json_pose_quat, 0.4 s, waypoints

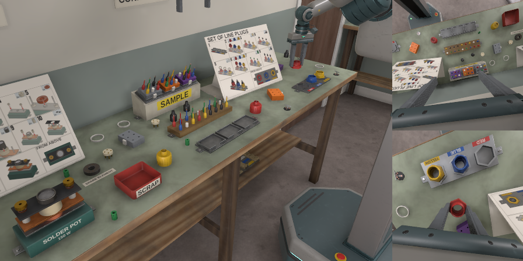R 550 -242 64, 0 0 -100, 40 92 0, 49. L 616 433 426, 0 0 -100, 0 100 0, 128. Base. Camera -352 1273 651, 64 -57 -52, -66 -75 0
{"right": {"position": [0.550, -0.242, 0.064], "rotation": [0.000, 0.204, 0.979, -0.001], "gripper": 0.049}, "left": {"position": [0.616, 0.433, 0.426], "rotation": [0.001, 0.000, -1.000, 0.000], "gripper": 0.128}, "base": [0.000, 0.000, 0.000]}

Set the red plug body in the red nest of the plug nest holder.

{"right": {"position": [0.447, -0.129, 0.067], "rotation": [-0.002, 0.004, 1.000, -0.001], "gripper": 0.045}, "left": {"position": [0.615, 0.434, 0.426], "rotation": [0.000, 0.000, -1.000, 0.000]}}
